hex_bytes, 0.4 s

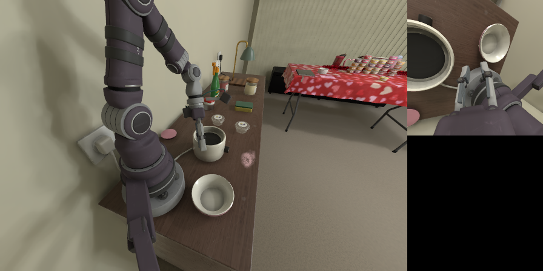R -6 275 293, 14 89 -44, 20 -46 -86, 22. Camera 396, 0 64 77, 100 0 0

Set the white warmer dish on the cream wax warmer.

80285B9D07C1806787C30
